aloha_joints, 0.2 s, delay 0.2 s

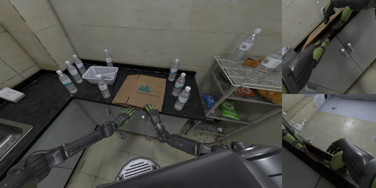R joints 4 33 -54 84 -113 -54 144, 467 -148 816, 90 19 -38, 38 7 92, 32, tips 16 23 124, 21 70 126, 4 70 125, -13 71 122, -27 72 109. L joints 35 31 -80 90 0 -23 51, 442 2 734, 22 -22 -95, -68 67 -31, 30, tips 56 -104 75, 27 -143 97, 4 -154 101, -18 -145 97, -40 -123 86. Torso joints 466. Base. Head -13 49. Camera 97 -19 1432, 64 -15 -75, -23 -97 0
[0.608, 0.536, -1.404, 1.572, 0.001, -0.406, 0.885, 0.31, 0.056, -0.104, 0.075, 0.027, -0.143, 0.097, 0.004, -0.154, 0.101, -0.018, -0.145, 0.097, -0.040, -0.123, 0.086, 0.075, 0.571, -0.943, 1.467, -1.977, -0.940, 2.511, 0.33, 0.016, 0.023, 0.124, 0.021, 0.070, 0.126, 0.004, 0.070, 0.125, -0.013, 0.071, 0.122, -0.027, 0.072, 0.109, 0.466, 0.000, 0.000, 0.000, -0.234, 0.847]

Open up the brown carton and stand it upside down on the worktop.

[0.614, 0.535, -1.414, 1.570, 0.011, -0.411, 0.882, 0.30, 0.056, -0.104, 0.075, 0.027, -0.143, 0.097, 0.004, -0.152, 0.103, -0.018, -0.144, 0.097, -0.040, -0.124, 0.085, 0.105, 0.556, -0.940, 1.433, -1.979, -0.925, 2.529, 0.32, 0.015, 0.024, 0.124, 0.021, 0.070, 0.126, 0.004, 0.070, 0.125, -0.013, 0.071, 0.122, -0.027, 0.073, 0.109, 0.466, 0.000, 0.000, 0.000, -0.234, 0.847]
